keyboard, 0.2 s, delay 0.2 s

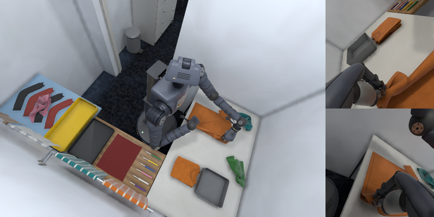R 405 1236 383, 0 100 0, 66 0 75, 0, tips 15 40 125, 22 51 126, 4 49 127, -12 47 122, -28 49 109. L 673 1202 245, 0 100 0, 52 0 85, 0, tips 15 -43 123, 23 -52 126, 4 -50 126, -12 -47 122, -28 -49 110. Base. Camera 2085, 11 92 38, 99 -12 0

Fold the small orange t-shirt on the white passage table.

R> a2 s3 e1 L> a3 s6 e1 B 0 0 0.3
